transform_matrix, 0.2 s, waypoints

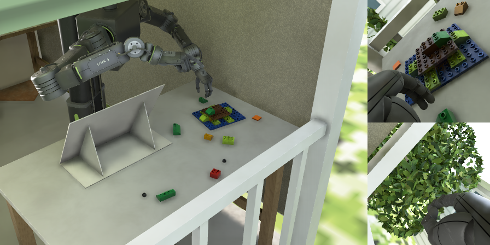R 473 -340 416, 48 13 -87, 84 22 50, 0, tips 28 65 79, 24 92 102, 5 34 54, -8 32 50, -18 31 46. L 404 198 47, 0 0 -100, -85 53 0, 46, tips 12 -10 104, 20 -68 105, 6 -68 105, -9 -34 55, -18 -33 49. Base. Camera 807 -1604 1077, -22 81 -55, 96 27 0
right matrix: -0.260 0.836 0.483 0.473 0.966 0.225 0.130 -0.340 0.000 0.501 -0.866 0.416; gripper: 0.000; thumb: 0.028 0.065 0.079; index: 0.024 0.092 0.102; middle: 0.005 0.034 0.054; ring: -0.008 0.032 0.050; little: -0.018 0.031 0.046
left matrix: -0.533 -0.846 0.002 0.404 -0.846 0.533 0.000 0.198 -0.001 -0.002 -1.000 0.047; gripper: 0.046; thumb: 0.012 -0.010 0.104; index: 0.020 -0.068 0.105; middle: 0.006 -0.068 0.105; ring: -0.009 -0.034 0.055; little: -0.018 -0.033 0.049
base: 0.000 0.000 0.000

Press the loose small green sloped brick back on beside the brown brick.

right matrix: -0.260 0.836 0.484 0.472 0.966 0.224 0.131 -0.340 0.000 0.501 -0.865 0.416
left matrix: -0.533 -0.846 0.001 0.403 -0.846 0.533 0.002 0.198 -0.003 0.000 -1.000 0.047; index: 0.020 -0.069 0.105; little: -0.018 -0.034 0.049
base: 0.000 0.000 0.001
